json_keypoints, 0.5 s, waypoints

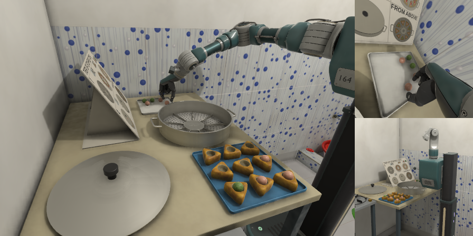R 482 -561 842, -1 1 -100, 57 -82 -1, 21, tips 15 22 125, 15 73 126, 6 44 74, -10 40 66, -22 39 59. Base. Camera 787 320 1194, -34 -83 -45, -93 37 3
{"arm": {"points": [483.1, -561.7, 962.1, 470.6, -544.1, 842.3, 494.3, -578.0, 842.0], "thumb": [14.8, 21.7, 124.5], "index": [15.0, 72.5, 125.5], "middle": [6.1, 43.7, 74.0], "ring": [-10.3, 40.1, 65.6], "little": [-21.5, 39.1, 59.4]}, "base": [0.0, 0.0, 0.000]}

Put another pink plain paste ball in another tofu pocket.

{"arm": {"points": [484.4, -562.2, 947.4, 474.8, -548.3, 827.5, 493.4, -575.0, 827.3], "thumb": [14.8, 27.7, 124.5], "index": [15.0, 66.5, 125.5], "middle": [6.0, 43.7, 74.0], "ring": [-10.4, 40.1, 65.7], "little": [-21.2, 39.3, 58.7]}, "base": [0.0, 0.2, 0.000]}
